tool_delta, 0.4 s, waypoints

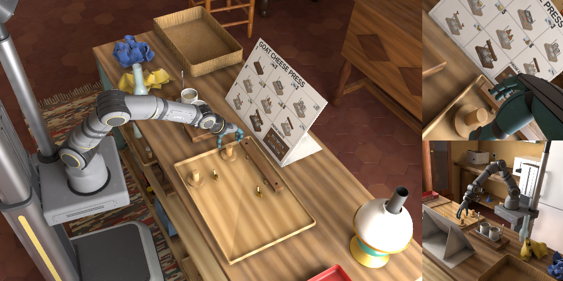R 71 1199 1078, -1 100 0, 88 0 48, 65, tips 12 0 105, 18 78 105, 3 78 106. Camera 2084, 0 74 67, 100 -1 0

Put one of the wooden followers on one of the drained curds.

R496501505500500500501t500500500i500499500m500500500
